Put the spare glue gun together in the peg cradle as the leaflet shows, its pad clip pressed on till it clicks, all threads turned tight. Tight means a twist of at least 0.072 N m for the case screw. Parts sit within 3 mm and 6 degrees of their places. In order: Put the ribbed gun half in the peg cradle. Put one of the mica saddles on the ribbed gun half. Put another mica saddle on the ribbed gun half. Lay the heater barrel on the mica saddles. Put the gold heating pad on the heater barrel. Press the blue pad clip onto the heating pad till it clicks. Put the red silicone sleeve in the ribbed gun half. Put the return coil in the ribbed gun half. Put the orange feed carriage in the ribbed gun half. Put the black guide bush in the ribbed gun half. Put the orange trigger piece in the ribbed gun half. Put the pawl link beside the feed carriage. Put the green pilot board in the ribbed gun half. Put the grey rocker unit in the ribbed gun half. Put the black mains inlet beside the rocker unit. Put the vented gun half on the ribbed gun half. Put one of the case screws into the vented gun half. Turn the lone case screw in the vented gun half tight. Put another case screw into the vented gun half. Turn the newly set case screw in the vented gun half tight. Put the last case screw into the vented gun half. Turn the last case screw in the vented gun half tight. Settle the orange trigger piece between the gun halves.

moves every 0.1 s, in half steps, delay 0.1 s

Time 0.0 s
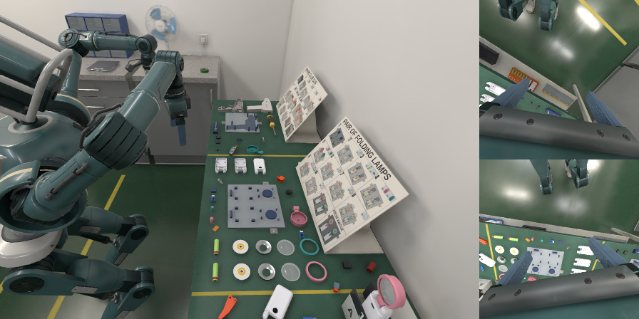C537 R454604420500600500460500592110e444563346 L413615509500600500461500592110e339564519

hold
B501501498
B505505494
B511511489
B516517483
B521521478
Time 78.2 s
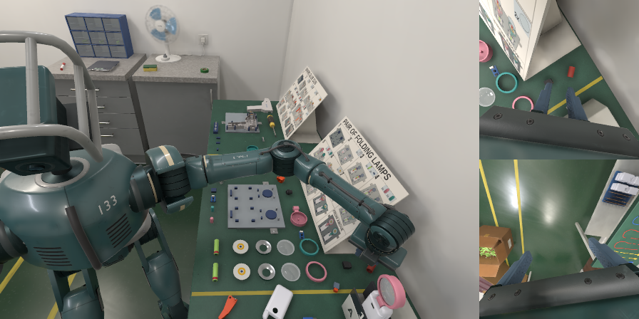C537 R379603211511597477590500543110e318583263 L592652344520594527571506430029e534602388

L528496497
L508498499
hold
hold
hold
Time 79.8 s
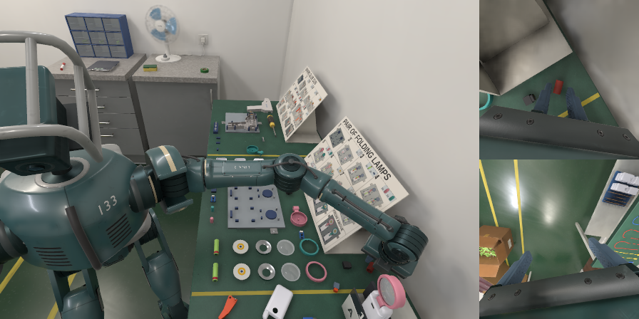C537 R379603211511597477590500543110e318583263 L602666347516594530573509433029e535606378

L503522505
L500510503
hold
hold
L500500500500500500485
hold
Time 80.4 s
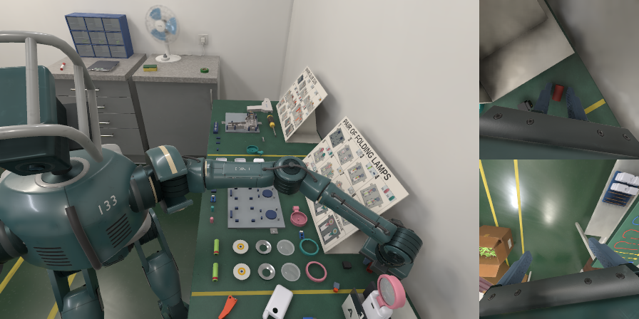C537 R379603211511597477590500543110e318583263 L603670348517594530573509433029e535608378

hold
hold
hold
hold
L500490497
L498480493
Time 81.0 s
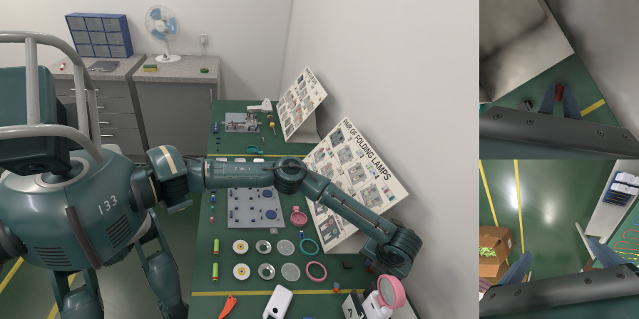C537 R379603211511597477590500543110e318583263 L603670348517594530573509433016e536608378

L495464488
L490452484
L486444483
L480442483
L465452492499502502500
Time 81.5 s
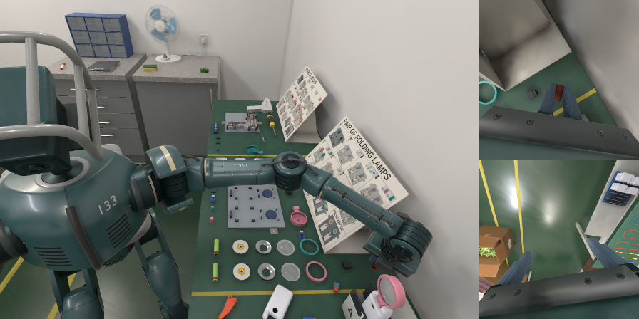C537 R379603211511597477590500543110e318583263 L600658345517594530573508433016e535605378

L449466499496502505500
L431482511493504505500e495492569
L416490517492506506500
L404494522491506508500
L401494522490508510500
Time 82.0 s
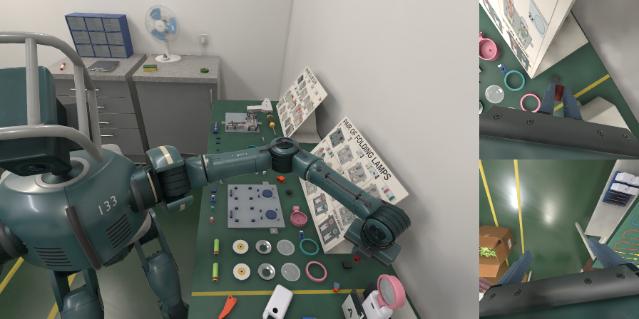C537 R379603211511597477590500543110e318583263 L583651346515596525570507429016e534602393

L401496522491508508500
L403494521491506508500
L405494521491506508500
L411496520491506508500
L428496516494506508500
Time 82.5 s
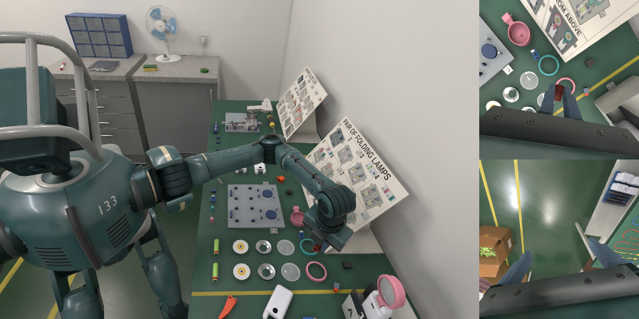C537 R379603211511597477590500543110e318583263 L557650352511598515565504424016e528611412

L449496512495504506500
L471498507
L486500504
hold
hold
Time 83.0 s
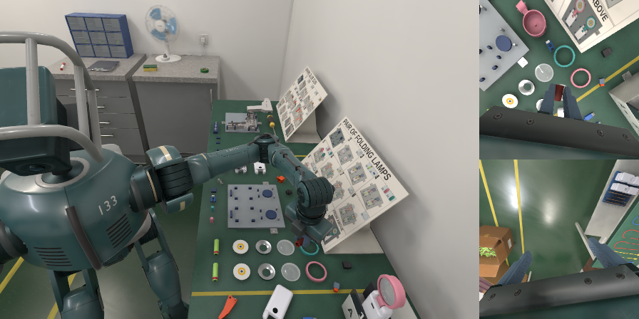C537 R379603211511597477590500543110e318583263 L547649354508599511563504422016e525615419

hold
B499501504
B497503513
B493506527
B489510542
B487512554
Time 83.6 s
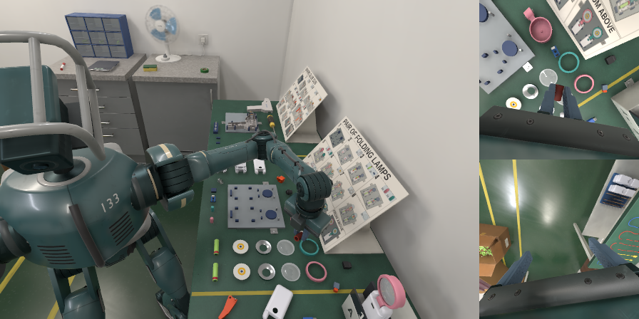C537 R385603211512597477589500546110e322583262 L547649362508599512566504425016e523615425

B485514562
B483515569
B482516572
B481516573
B482515569
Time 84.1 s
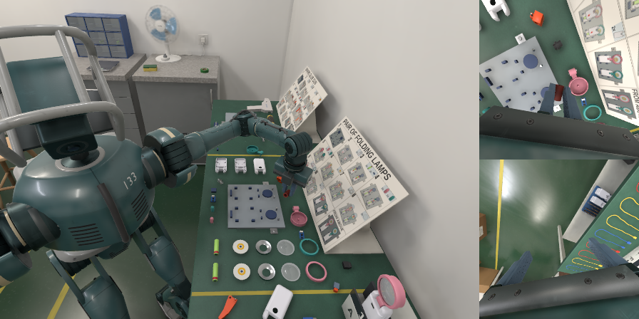C537 R423603223517597481575500566110e350583257 L544649408505599513582504443016e506615463

B484514563
B487512554
B490509544
B493506530
B496503515
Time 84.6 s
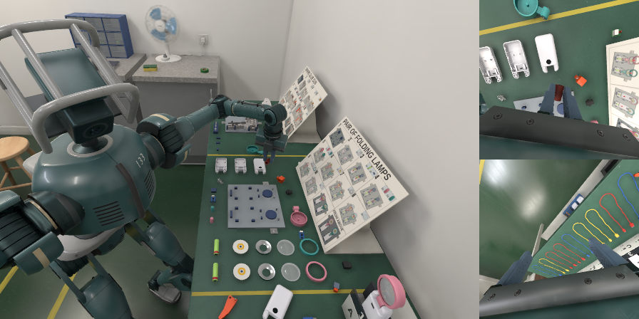C537 R454603242521597485558500581110e376583258 L532649449502599514593504462016e482615495

B499502508
B499505514
B498510528
B496514543
B494518555
